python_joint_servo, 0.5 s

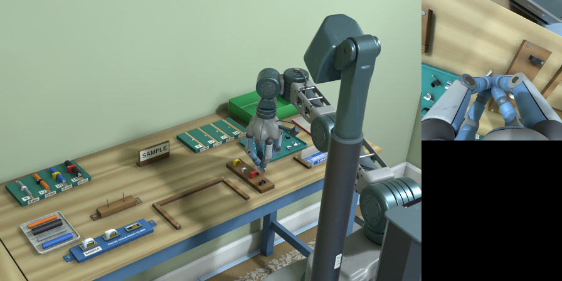R joints 83 -74 72 19 -59 89 -21, 593 -172 41, 0 0 -100, 32 95 0, 0, tips 0 -9 158, 12 0 159, 0 10 158, -12 0 160. Torso joints 464. Base. Camera -678 832 1091, 72 -46 -52, -53 -85 3
arm.servo_j([1.457, -1.298, 1.248, 0.330, -1.035, 1.557, -0.371])
arm.gripper.move(0.000)
arm.move_thumb(0.000, -0.009, 0.158)
arm.move_index(0.012, 0.000, 0.159)
arm.move_middle(0.000, 0.010, 0.158)
arm.move_ring(-0.012, 0.000, 0.160)
torso.move(0.464)
base.move(0.000, 0.000, 0.000)

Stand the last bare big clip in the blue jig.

arm.servo_j([1.464, -1.305, 1.269, 0.310, -1.038, 1.556, -0.368])
arm.move_thumb(0.000, -0.004, 0.156)
arm.move_index(0.004, 0.000, 0.155)
arm.move_middle(0.000, 0.005, 0.155)
arm.move_ring(-0.004, 0.000, 0.155)
